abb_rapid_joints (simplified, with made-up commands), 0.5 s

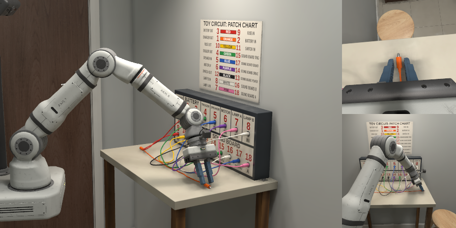R joints 9 38 90 -39 43 88, 679 -196 25, 16 -47 -87, -94 -35 1, 22. Torso joints 359. Base. Camera 327 -1771 592, 14 97 -20, 99 -14 1
MoveAbsJ [9.0,38.1,90.4,-39.1,43.5,87.7], v10, fine, tool0;
g_MoveTo 22.3;
Set_torso [358.6];
Set_base [0.0,0.0,0.0];

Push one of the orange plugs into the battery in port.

MoveAbsJ [8.9,39.0,90.8,-40.1,42.4,89.1], v30, fine, tool0;
g_MoveTo 0.2;
Set_base [0.1,0.0,0.0];
